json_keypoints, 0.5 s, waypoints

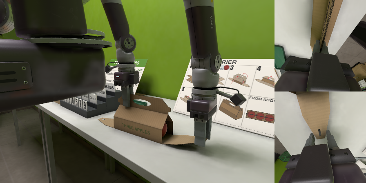R 405 -297 40, 1 -2 -100, 100 2 1, 43. L 400 -7 103, 1 -2 -100, -100 -1 -1, 8. Base. Camera -85 -437 277, 77 61 -20, 62 -79 -1
{"right": {"points": [403.8, -294.7, 159.8, 373.2, -298.0, 39.6, 436.1, -297.0, 40.0]}, "left": {"points": [399.5, -5.2, 223.3, 386.2, -7.3, 103.2, 414.3, -6.9, 103.4]}, "base": [0.0, 0.0, 0.000]}

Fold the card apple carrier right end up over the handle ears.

{"right": {"points": [404.2, -254.6, 213.8, 376.1, -257.3, 93.8, 432.9, -256.3, 93.9]}, "left": {"points": [399.1, -5.5, 223.2, 387.4, -7.7, 103.1, 412.9, -7.4, 103.3]}, "base": [-0.2, 0.0, 0.000]}
